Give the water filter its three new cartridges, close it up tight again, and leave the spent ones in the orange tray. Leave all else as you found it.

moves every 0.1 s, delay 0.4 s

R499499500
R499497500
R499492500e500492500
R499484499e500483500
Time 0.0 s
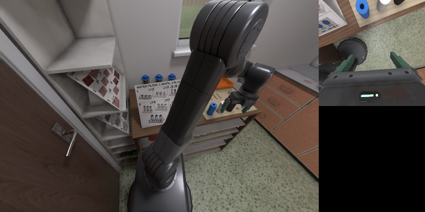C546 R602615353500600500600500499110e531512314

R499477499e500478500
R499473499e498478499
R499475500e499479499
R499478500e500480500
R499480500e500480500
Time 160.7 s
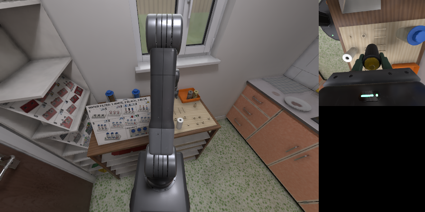C546 R516644405501600500476500597046e499519342

R453480519
R453483519
R452488519
R451493518
R450495517
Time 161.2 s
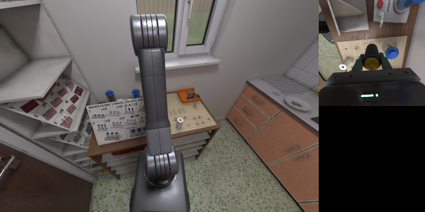C546 R491633417501600500477500597046e488520342

R449495516
R449495516
R449496515
R449498514
R450500514
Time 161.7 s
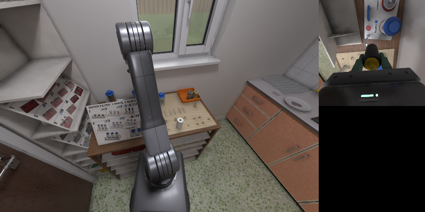C546 R463628427501600500477500597046e476526347

R452504513
R459515510
R467528508
R475539506
R481543505
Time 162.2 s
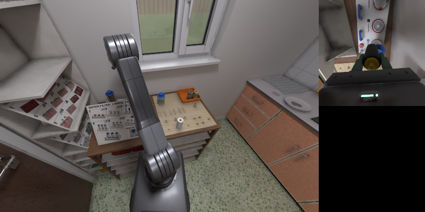C546 R435628436501600500477500597046e462538354

R486536503
R491525502
R496512500
hold
hold
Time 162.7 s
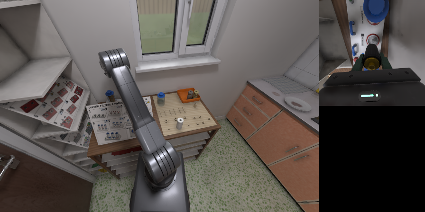C546 R419646440501600500477500597046e452552361

R501499499500499500500
R501499499
hold
hold
hold
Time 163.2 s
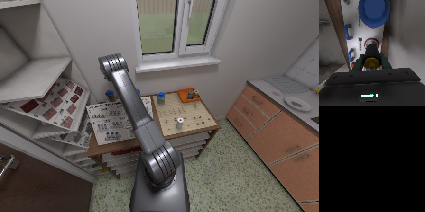C546 R417651440500600500476500597046e450554362

R502498499
hold
R502498499
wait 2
R501507498
R501515498
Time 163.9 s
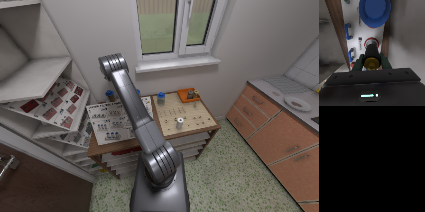C546 R418651440500600500476500597046e451554362

R500518499
R500516499
R501514499
R501512499
R501510499
R501510499
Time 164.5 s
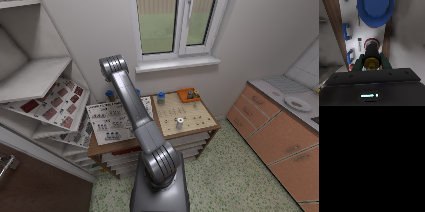C546 R417658440500600500476500597046e449557364

R501510499
R501509499
R501505499
hold
hold
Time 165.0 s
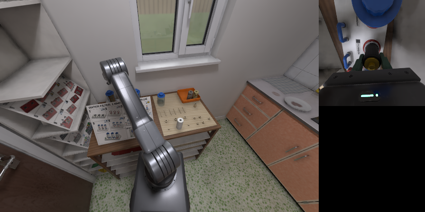C546 R417665440500600500476500597046e448560365

R501502499500500500515
hold
hold
hold
hold
hold
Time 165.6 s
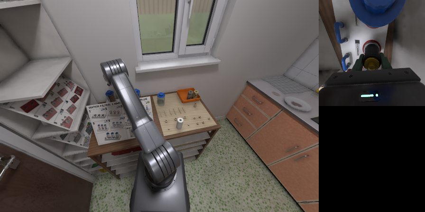C546 R417666440500600500476500597046e448561366

R501491499
R501482499
R501469499
R501457498
R505452498501500500533
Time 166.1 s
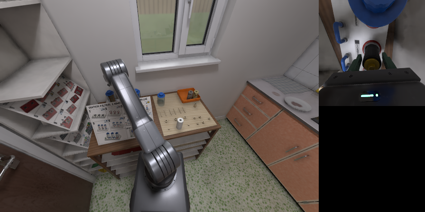C546 R418667440500600500476500597061e448561366

R512455496
R523464494
R534476491
R543489489
R548498489
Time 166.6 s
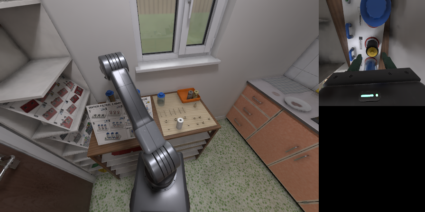C546 R420645439500600501476499597061e453550360

R551503490
R552504492
R552504494
R552504497
R553505500
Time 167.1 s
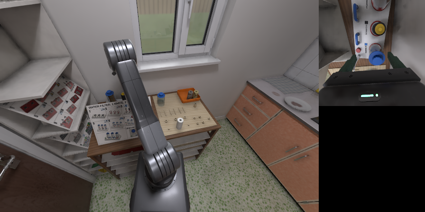C546 R440640435500600501476499597094e463539356

R552506503
R552507506
R551507508
R550508510
R549509511
